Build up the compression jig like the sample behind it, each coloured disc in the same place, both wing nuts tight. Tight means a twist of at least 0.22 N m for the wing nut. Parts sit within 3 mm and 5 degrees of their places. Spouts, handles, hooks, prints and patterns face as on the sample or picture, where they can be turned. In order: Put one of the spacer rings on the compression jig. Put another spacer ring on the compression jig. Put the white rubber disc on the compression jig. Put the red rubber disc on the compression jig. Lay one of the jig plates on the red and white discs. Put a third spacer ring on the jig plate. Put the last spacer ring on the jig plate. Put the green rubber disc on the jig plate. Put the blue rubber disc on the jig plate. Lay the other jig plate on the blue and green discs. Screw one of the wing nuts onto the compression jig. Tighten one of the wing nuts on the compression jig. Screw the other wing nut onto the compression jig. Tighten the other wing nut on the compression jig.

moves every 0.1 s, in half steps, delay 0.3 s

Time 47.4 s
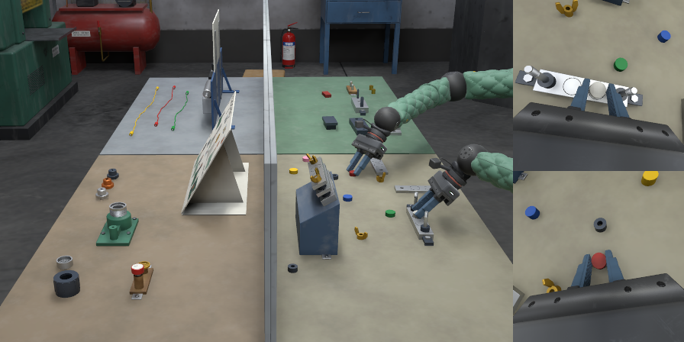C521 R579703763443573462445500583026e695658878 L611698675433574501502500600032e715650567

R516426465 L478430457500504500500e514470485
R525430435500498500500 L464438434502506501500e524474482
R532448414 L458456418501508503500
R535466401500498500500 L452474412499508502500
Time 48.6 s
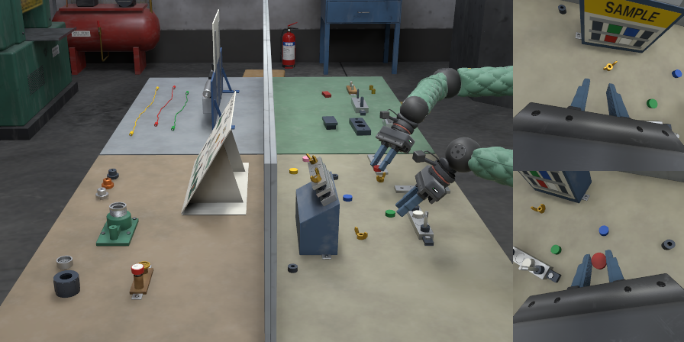C521 R592682722444573461443500582026e680649856 L588679638433574510514500599032e728640558

R539488396 L412488452499508502500
R539490399499498502500 L410488463501508503500
R539494399 L404490471501508503500
R538506401e484508404 L402492479499508502500e412512567
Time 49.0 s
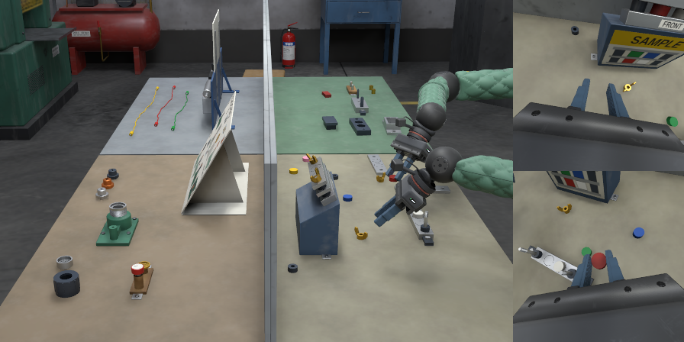C521 R600681698445573461442500581026e673648839 L571678623434573514521500598032e722640561

R536520404500498500500e488512404 L398494484499508502500e402510577
R530538424e493526422 L399500487499508502500e402512589
R522552448 L401512488499508502500
R512546474 L408530491499506502500
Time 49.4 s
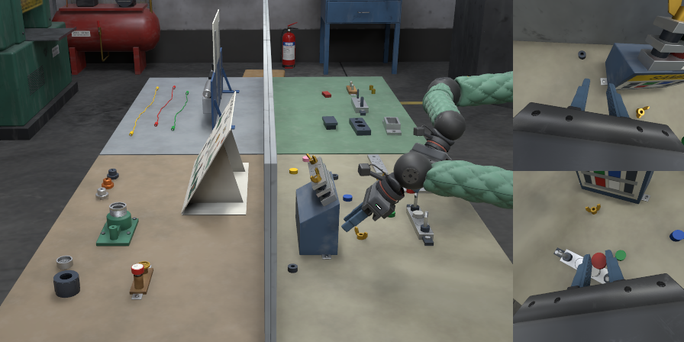C521 R607681675445573460441500581026e669649820 L549677615434573519527500596032e708642571

R505532496 L420548491499506502500
R504516500 L443562496499506502500
R504502500 L468570501
L488556500
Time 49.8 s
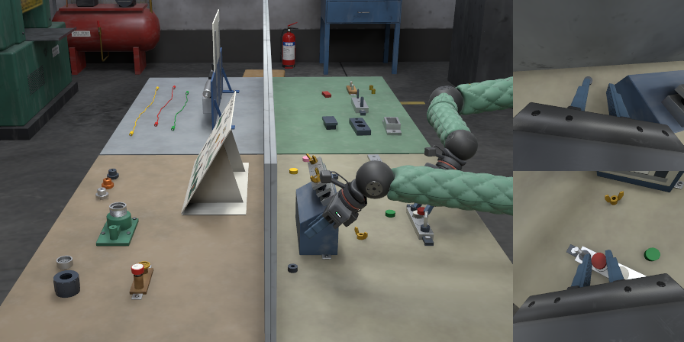C521 R611691663445573460441499581026e668654809 L527681611435572523533499594032e690644588

L500534500499500502500
L503510502
L504500505
hold
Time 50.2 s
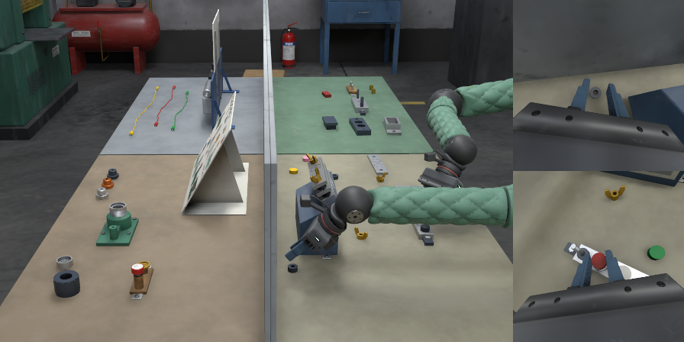C521 R612694663445573460441500580026e668655808 L518694610436572525536500593032e682650600

hold
R502502501
R503508502
R503512502
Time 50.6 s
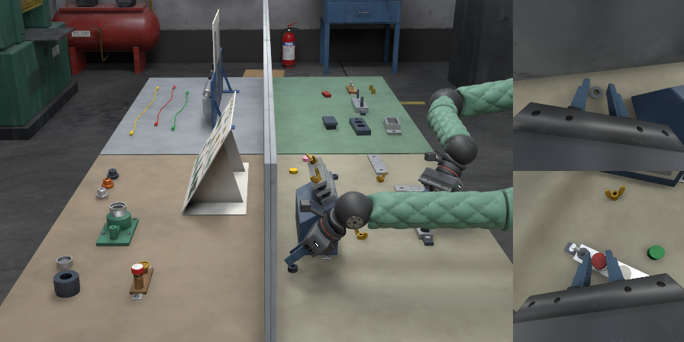C521 R612694663445573460441500580026e669655809 L518697610435572525536500593032e681651601

R503514502
R503512502
R502508501
hold
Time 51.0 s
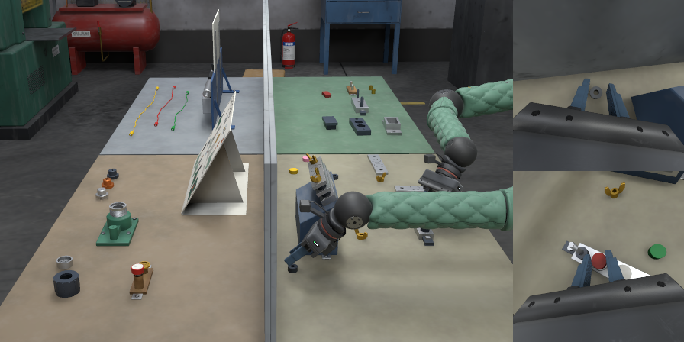C521 R612695663445573460441500580026e669657809 L518697610435572525536500593032e681651601

hold
R503496502500500500510
R503496502500500500506
hold
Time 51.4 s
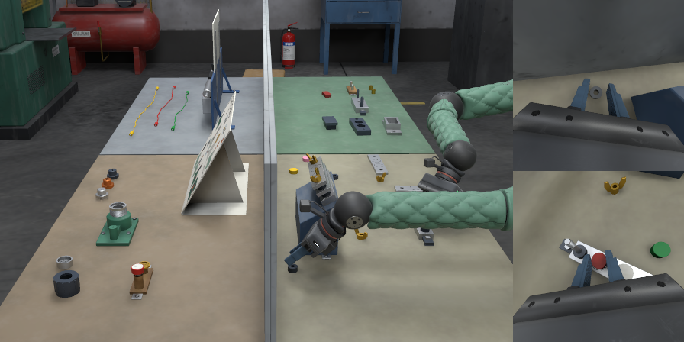C521 R612698663445573460441500580026e669658809 L518697610435572525536500593032e681651601

hold
hold
hold
hold
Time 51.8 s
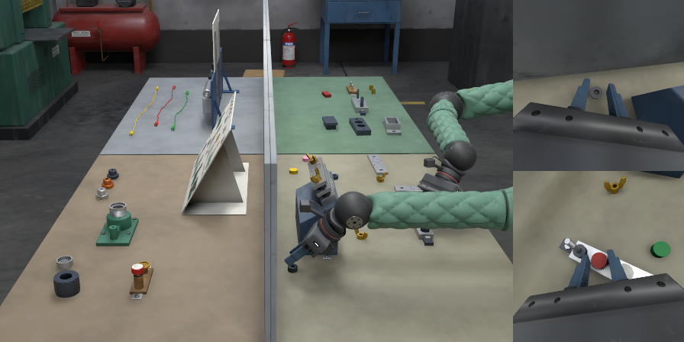C521 R612698663445573460441500580032e669658809 L518697610435572525536500593032e681651601

R502490501
R502480501
R503464502
R505450508500502500500
R507434526500512500500e495466504
R511422545501520498500
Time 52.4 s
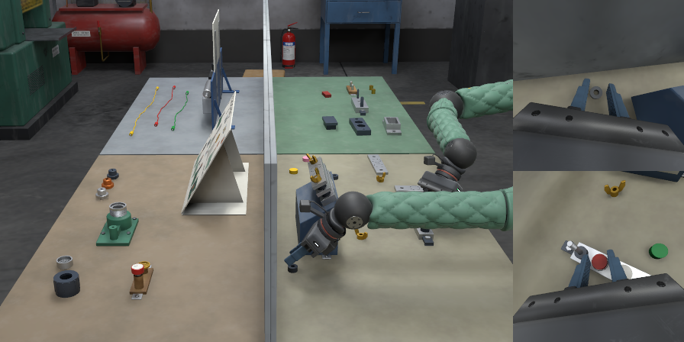C521 R612696663445573460441500580032e669657809 L518697610435572525536500593032e681651601

R516438570501524498500
R521462592501528498500
R524486606499528497500
R525502605499528497500
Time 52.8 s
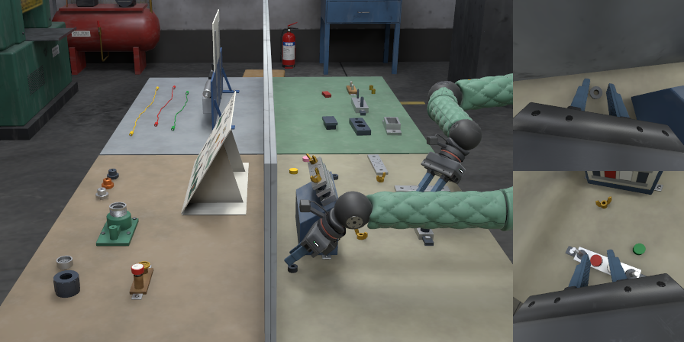C521 R613682669442574466449500586032e668649812 L518697610435572525536500593032e682651601

R526514607501530498500e515516562
R527518606502528497500e516512560
R527522606502528497500e519518562
R527526606501530498500e522526562
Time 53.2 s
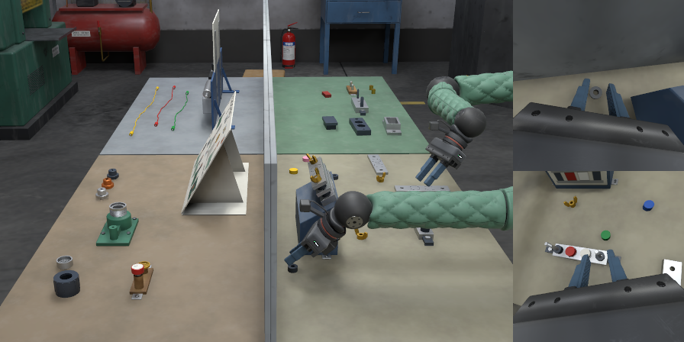C521 R618680691437575478468501595032e670649826 L518697610435572525536500593032e681651601

R526530603501528498500e523528556
R527536601502528497500e525530557
R523540586501524498500e523528546
R518546564501518498500
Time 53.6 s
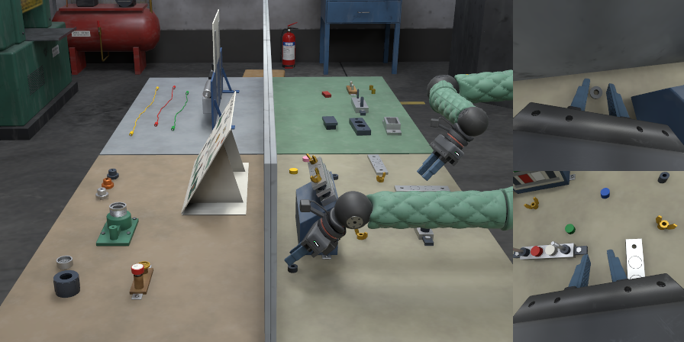C521 R623684711435575490486500599032e674651841 L518697610435572525536500593032e681651601

R510538535501510498500
R505528515
hold
R503504502
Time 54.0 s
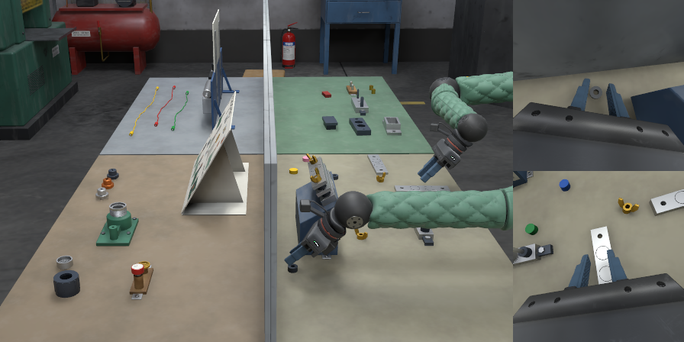C521 R628693729435576502503500600032e680657852 L518697610435572525536500593032e681651601

hold
hold
R502498501498500499523
R502500501
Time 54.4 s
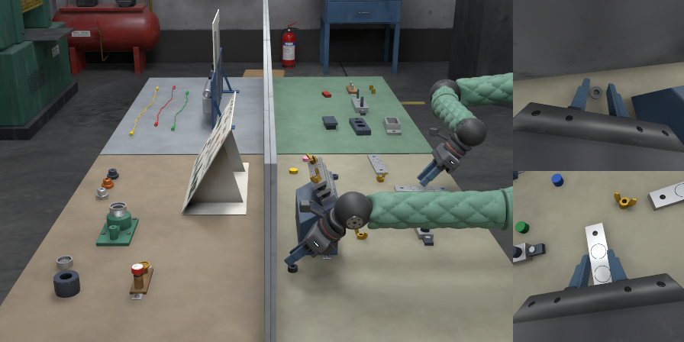C521 R628698731436577503505499600032e681659853 L518697610435572525536500593032e681651601

R502502501
R502504501
R502508501
R502510501
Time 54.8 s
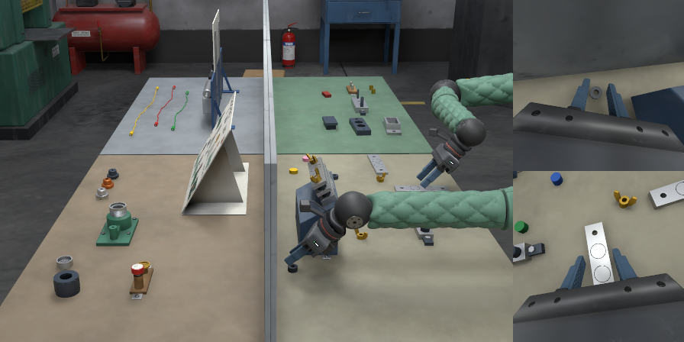C521 R628698731436577503505500600051e681659854 L518697610435572525536500593032e681651601

R503512502
R504512500
R502508501499500502500
R502502501
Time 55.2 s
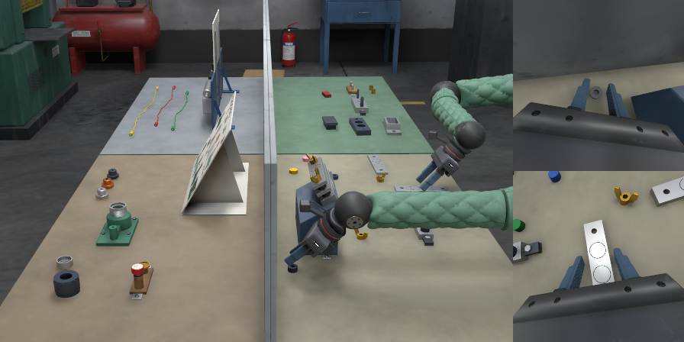C521 R628701731436577503505500600055e681661854 L518697610435572525536500593032e681651601

hold
hold
R502498501
hold
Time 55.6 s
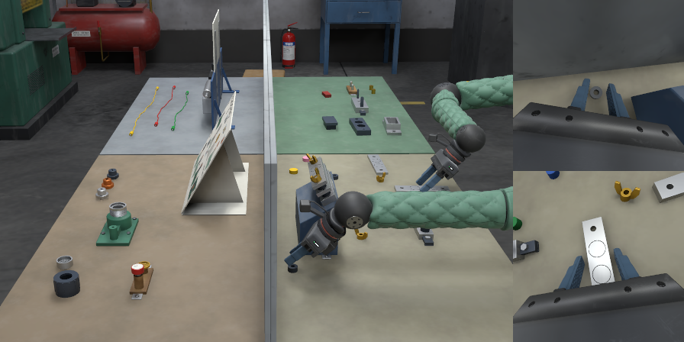C521 R628703731436577503505501600055e682662854 L518697610435572525536500593032e681651601

hold
hold
R503496502500500500469
hold
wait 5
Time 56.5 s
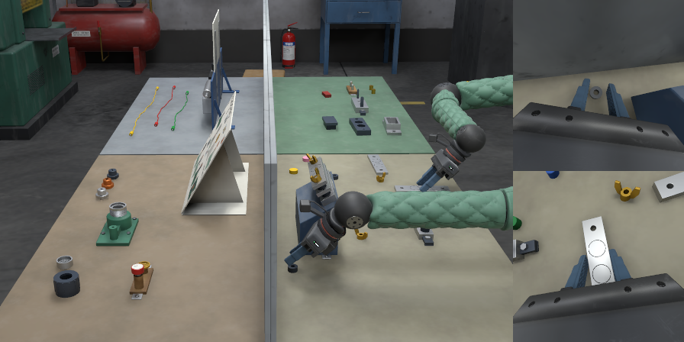C521 R628703731436577503505500600040e682662854 L518697610435572525536500593032e681651601

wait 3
R502490501
R502476501
R500454496500494500500
R500436486500484500500e491464499
R496430476499474502500e493462500
R495440468499468502500e494470498
R492454461499464502500e494478494
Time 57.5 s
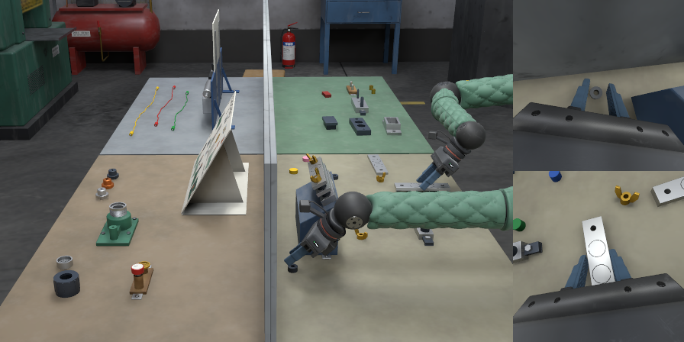C521 R628699730436577502503500600040e681660854 L517697610435572525536500593032e681651601

R491462456500464500500e492482490
R490464453500462500500e491484485
R491468451499464502500e490488482
R489470450499464502500e490490479
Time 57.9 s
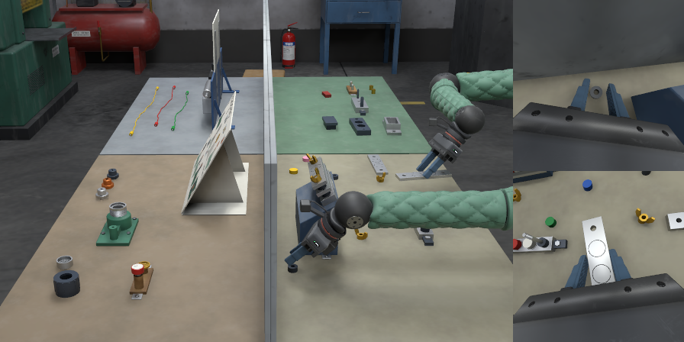C521 R627688724437577489484500599040e680652854 L518697610435572525536500593032e681651601

R490472449499462502500e489490476
R489474447499462502500
R489476447499464502500
R490478449500464500500
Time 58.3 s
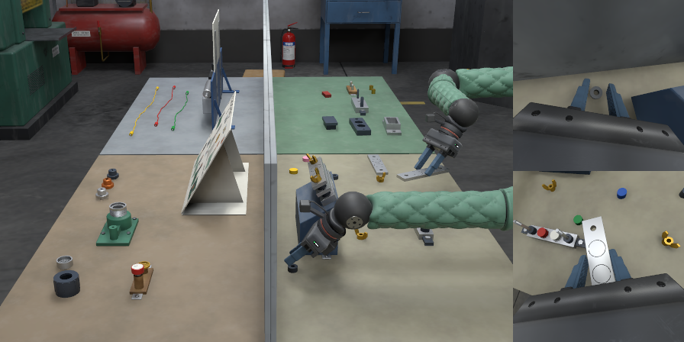C521 R623681712443577471455500589040e678648852 L518697610435572525536500593032e681651601

R490478449500462500500
R490478449499464502500
R492480447499464502500
R492482447499462502500
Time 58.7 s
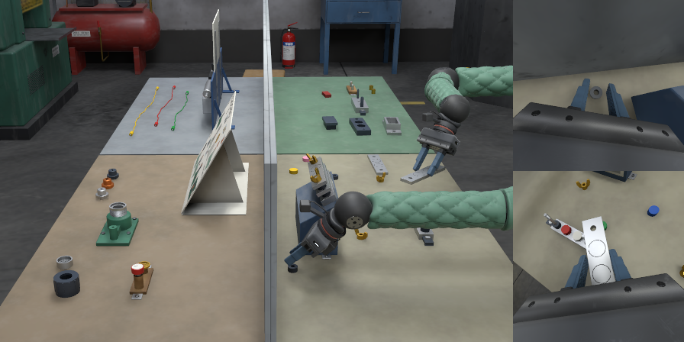C521 R620677700453577456432500573040e676645847 L518697610435572525536500593032e681651601

R492482450500464500500e485502450
R491484451500466500500e485506445
R490486449499464502500e485514438
R492496450497464501500e486520434
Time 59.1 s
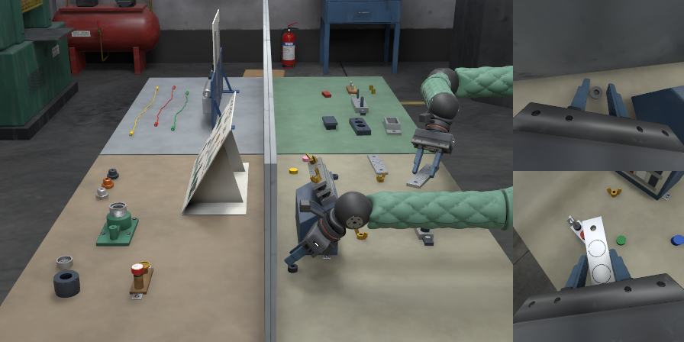C521 R618675690465577446416500554040e673644839 L518697610435572525536500593032e682651601

R492502450497462501500e488528430
R493512455499466502500
R495524463500470500500
R497532475500478500500
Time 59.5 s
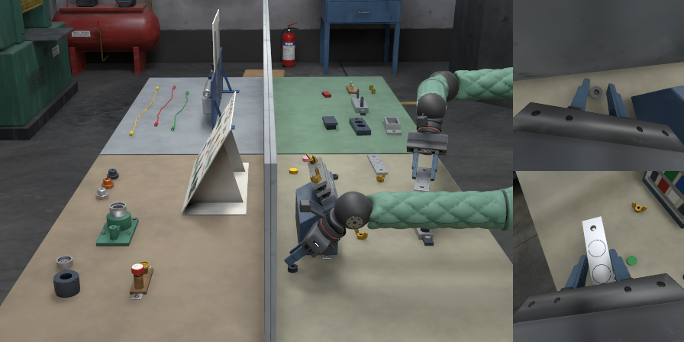C521 R615673677484577438403500526040e670645828 L518697610435572525536500593032e682651601

R500530488499488502500
R502518501
hold
R503494502500500500500
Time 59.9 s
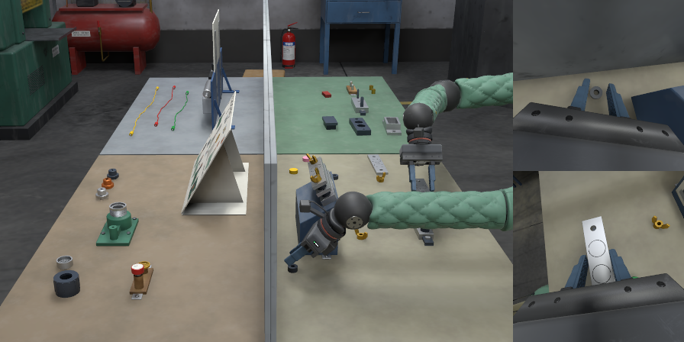C521 R613679668498577436400501504040e669650818 L518697610435572525536500593032e682651601

hold
hold
hold
R502494504 L505494503500500500508
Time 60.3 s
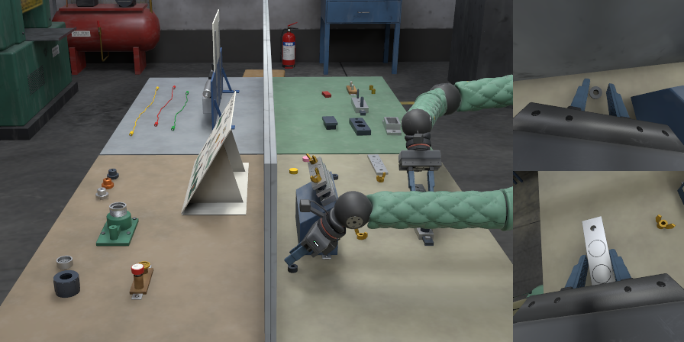C521 R613682668499577436400500502040e669652817 L518697610435572525536500593032e682651600

R502496504 L505498503
R502500504498500499500 L506502502
R503504502 L504504500
R503504502 L504504500
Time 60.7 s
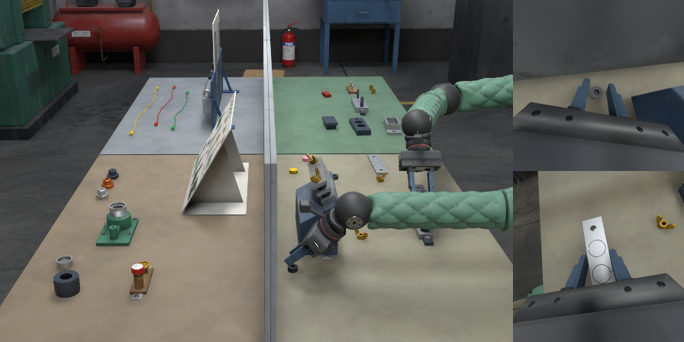C521 R613682668499577436400500502040e669652817 L518697610435572525536500593032e682651601

R503504502 L505504503
R502504504 L506502502
R502504504 L504502500
R503504502 L503502502
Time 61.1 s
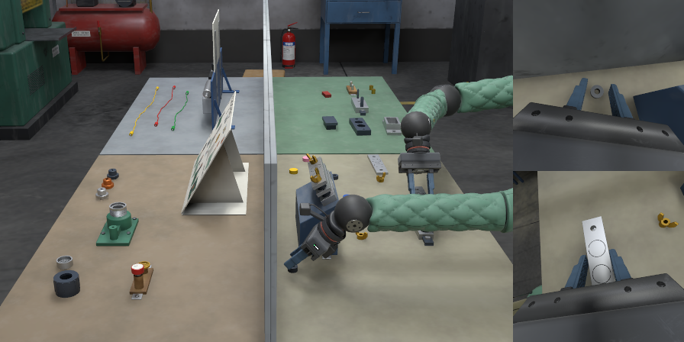C521 R613684668499576435400501502040e669654817 L518699610435572525536500593040e682652601

R503506502 L505504503
R503506502 L506504502
R503504502 L504500500
R502504501
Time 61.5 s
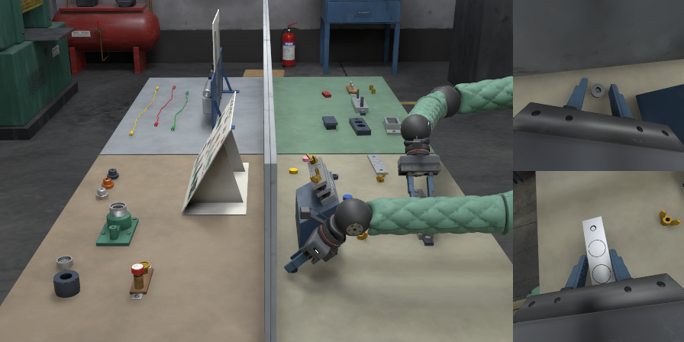C521 R613686668499576435400501502040e669655817 L518702610435572525536500593040e682653601

R501504503
R502504504
R502504504
R503504502
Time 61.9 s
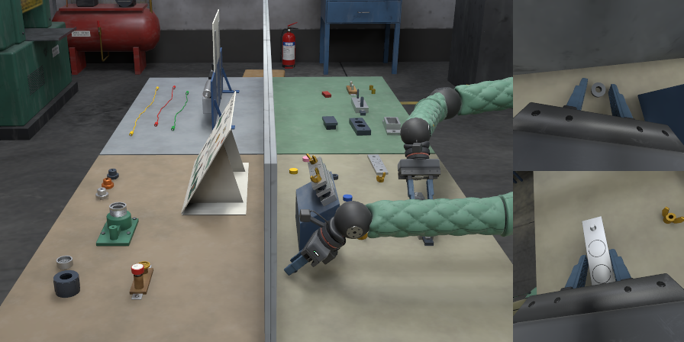C521 R613689668499576435400501502040e670656817 L518703610435572525536500593040e682654601

R503504502
R503504502
R503504502
R503504502
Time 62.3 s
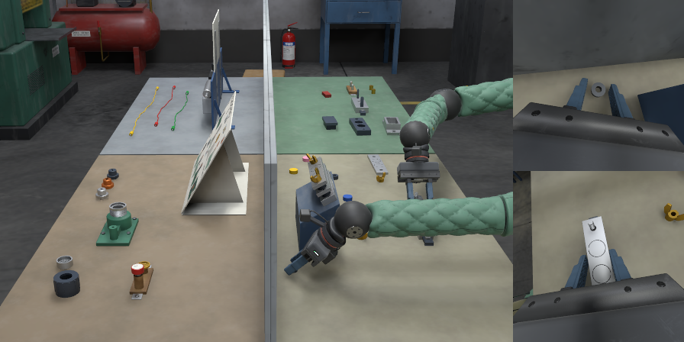C521 R613691668499576435400501502040e670658817 L518703610435572525536500593040e682654601

R502506501
R501504503
R502500504
hold
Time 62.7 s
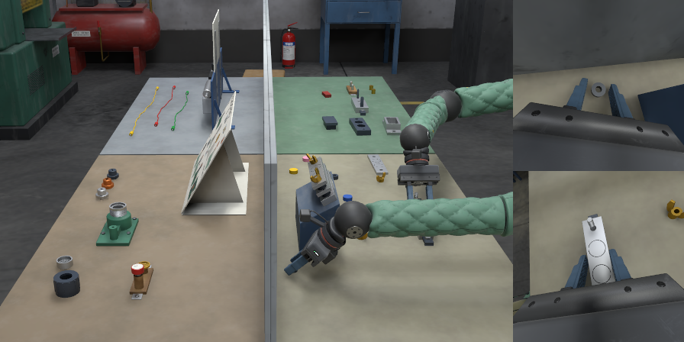C521 R613693668499576435400501502040e670659817 L518703610435572525536500593040e682654601

hold
hold
hold
L505492503
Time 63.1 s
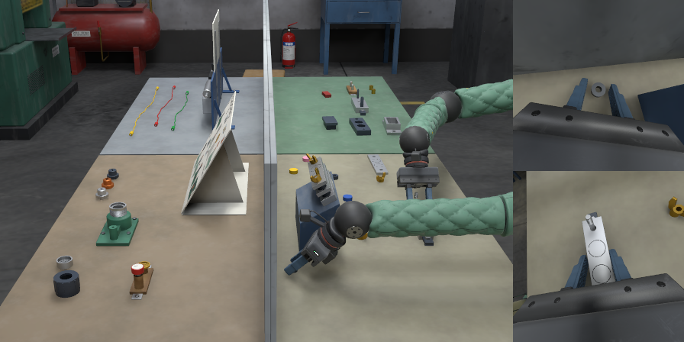C521 R613695668499576435400501502040e670660817 L518703610435572525536500593040e682654601

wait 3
R504496500500500500510 L506492502500500500472
R504496500500500500505
hold
R501498503
hold
hold
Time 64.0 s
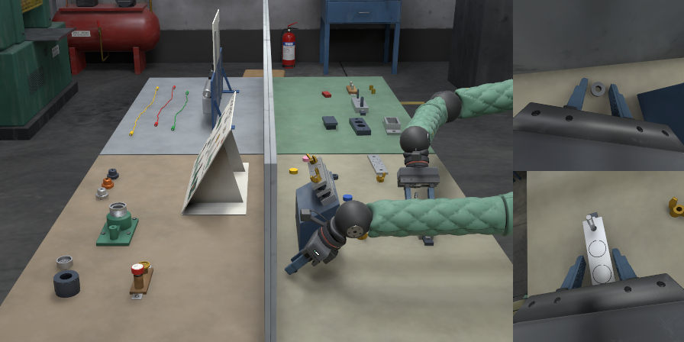C521 R613695668499576436400501502050e670660817 L518703610436572525536500593030e682654601

hold
L503494502
R503492502
R503486502
R501472503 L503486502
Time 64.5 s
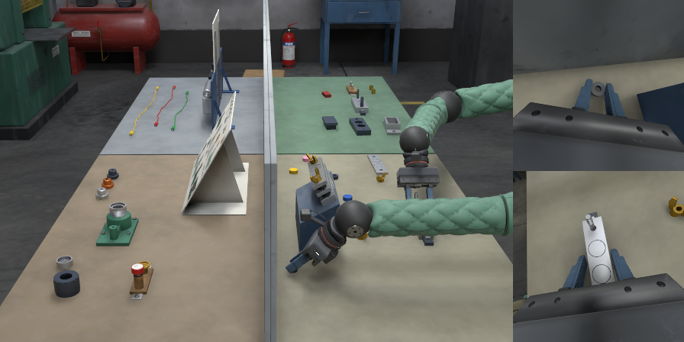C521 R613695668499576436400501502045e670660817 L518703610436572525536500593024e682654601

R498452506500502500500 L503472502
R489438524500508500500 L505446503499498502500
R472436554499516502500 L509420504499496502500
R459446578497524501500 L518400505500494500500
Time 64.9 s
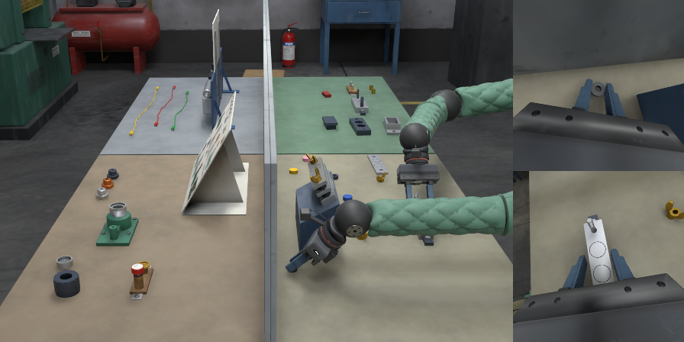C521 R613691668499576436400501502045e670658817 L518702610436572525536500593024e682654601

R449466593497528501500 L531394508500492500500
R444484597497530501500 L548400510500488500500
R444496597497530501500 L570416514500486500500
R445500596499530502500 L586440518501488498500
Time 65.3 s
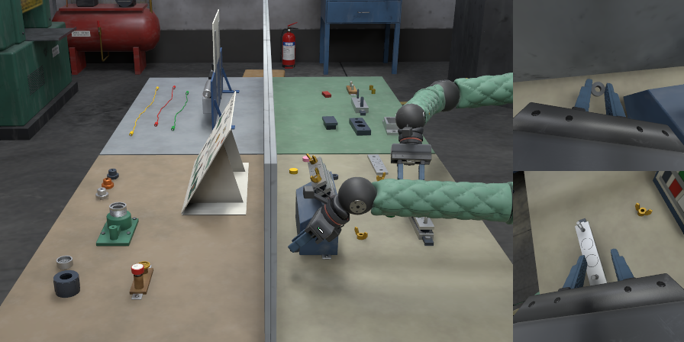C521 R606680680490576435401501516045e670652826 L520686610434572523533500594024e684647597

R444502597499530502500 L598464521501488498500
R443502599499530502500 L605484525500488500500
R446504598497528501500 L606498528500488500500
R445502600497530501500 L605504532501488498500
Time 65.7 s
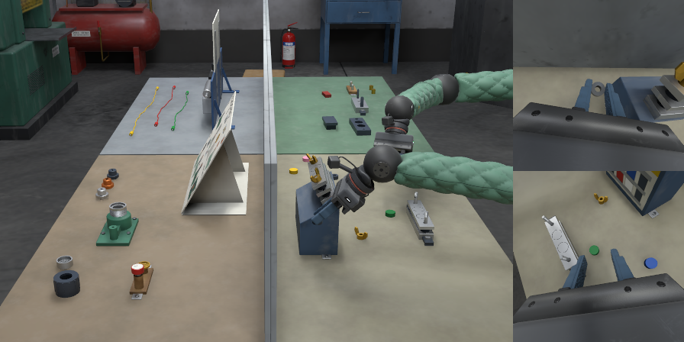C521 R593679701475575438407500538045e674650841 L536670613432572516523500597024e696639582

R445502600499530502500 L603506536501490498500e549502465
R444504602499530502500 L604506541501488498500e547496468
R445506600499530502500e513498528 L603506547501488498500
R445514600499530502500 L598506554501488498500
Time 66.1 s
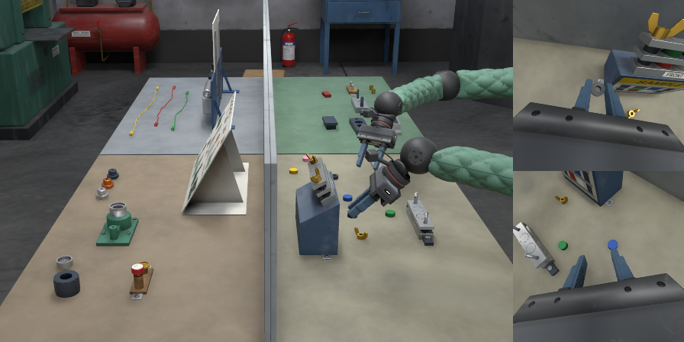C521 R581681723462574444418501557045e679650853 L558670619431572509514500599024e712638568

R446522598501530503500 L595506559501488498500
R457540582501526503500 L591506561501488498500
R466552566499520502500 L588506567498488499500
R480552542499514502500 L584508569498488499500
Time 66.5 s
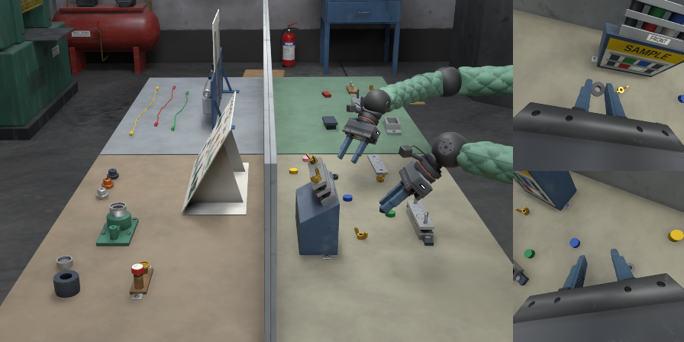C521 R569683744450573453433501574045e683649862 L579671629430572503504500600024e724637560

R491540521 L587510571500486500500
R500524504 L584516566501488498500e488508507
L570528557501492498500e486508507
L551536543
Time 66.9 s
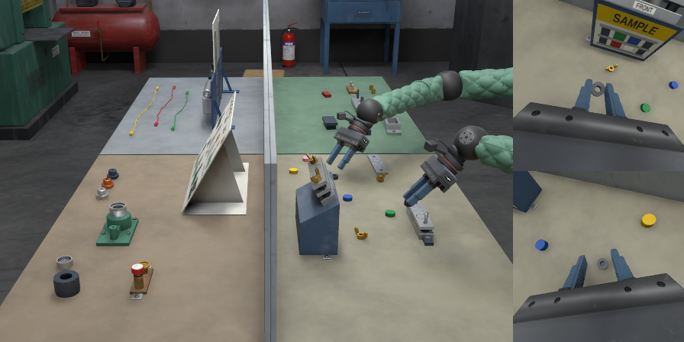C521 R562694756443572460443500582045e686653865 L598673643430572496495500600024e728638558

L527534525500498500500
L510522511
hold
R503498502 L503500502
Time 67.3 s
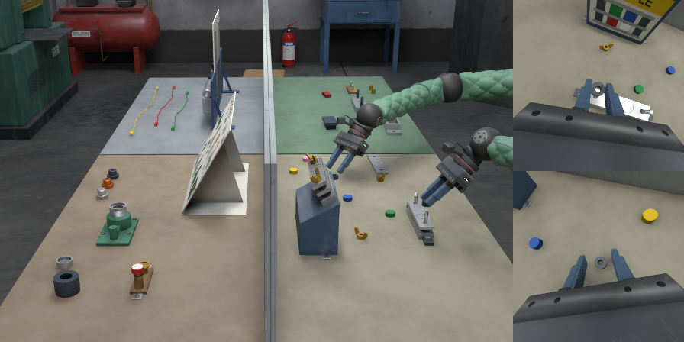C521 R562697756443572460443500582045e686655865 L611680653431572493489500599024e728639558

hold
R503496502
hold
hold
hold
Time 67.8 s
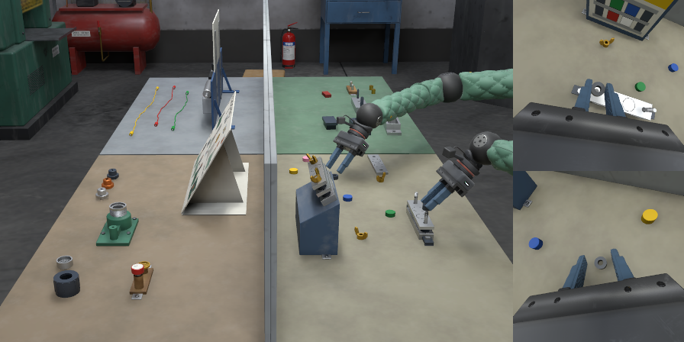C521 R562697756443572461443500582045e686655865 L612682653431572493489500599024e728640558

L501498503
hold
L502496501
hold
R503496502500500500495
R503500502 L503500502
R502506501 L503502502
R502510501 L503506502
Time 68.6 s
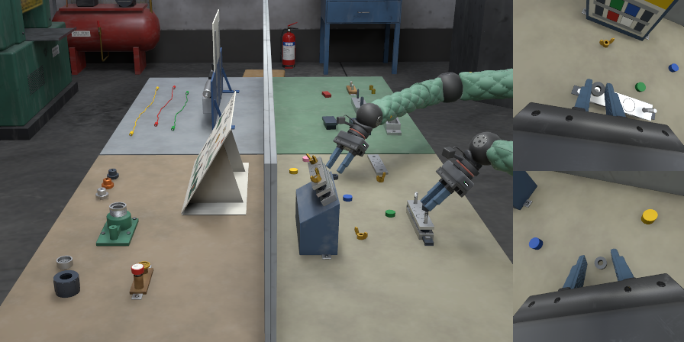C521 R562697756443572461443500582045e686655865 L611682653431572493489500599024e728641558

R502508501 L503506502
R503508502 L503506502
R504508500 L501506503
R503508502 L501508503
